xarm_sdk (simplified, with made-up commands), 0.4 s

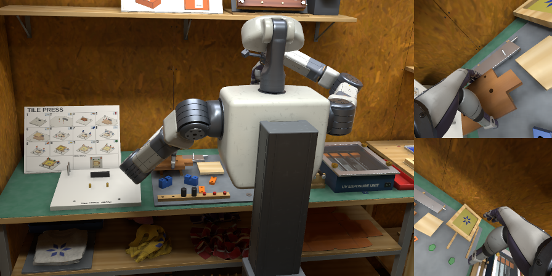R 613 -126 405, 0 0 -100, 100 0 0, 96, tips 15 -12 123, 21 106 124, 4 106 125, -13 107 122, -28 104 102. L 654 231 69, 2 2 -100, -100 0 -2, 96, tips 15 15 121, 21 -111 121, 4 -111 123, -12 -110 120, -28 -104 102. Base. Camera -1131 400 869, 92 -17 -36, -17 -99 4
right.set_servo_cartesian([612.9, -125.8, 405.2, -180.0, -0.1, 90.0])
right.set_gripper_position(850)
right.move_thumb(14.9, -12.0, 123.1)
right.move_index(21.1, 105.6, 124.2)
right.move_middle(3.9, 106.3, 125.3)
right.move_ring(-12.5, 106.7, 121.6)
right.move_little(-28.2, 104.3, 102.2)
left.set_servo_cartesian([653.6, 230.8, 69.2, -179.1, 1.2, -90.2])
left.set_gripper_position(850)
left.move_thumb(15.4, 14.6, 121.4)
left.move_index(21.0, -110.9, 121.3)
left.move_middle(4.1, -110.6, 122.6)
left.move_ring(-12.5, -110.2, 120.0)
left.move_little(-28.3, -103.8, 102.3)
base.move(0.0, 0.0, 0.0)

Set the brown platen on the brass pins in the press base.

right.set_servo_cartesian([612.5, -124.8, 405.7, -180.0, 0.0, 90.0])
left.set_servo_cartesian([617.4, 318.6, 96.4, -179.2, 1.2, -90.3])
left.set_gripper_position(842)
left.move_thumb(11.6, -3.5, 124.4)
left.move_index(20.8, -93.8, 126.2)
left.move_middle(4.1, -103.8, 124.2)
left.move_ring(-12.7, -104.8, 121.4)
left.move_little(-28.3, -104.5, 102.2)
